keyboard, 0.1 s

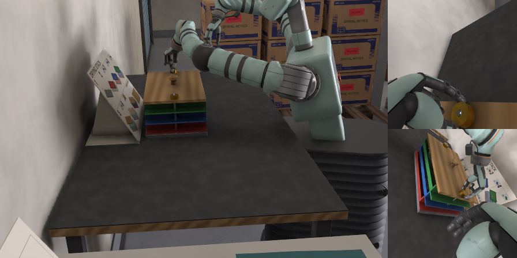R 78 396 1937, -1 100 0, -67 -1 -75, 45, tips 13 11 105, 17 68 105, 3 68 105. L -107 462 1740, 0 100 0, 75 0 -66, 3, tips -1 -30 103, 27 -54 106, 6 -37 59. Base. Camera 1444, -1 39 92, 100 3 0

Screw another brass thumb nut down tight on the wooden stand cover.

L> z6 thumb 2 2 0 index -1 -2 0
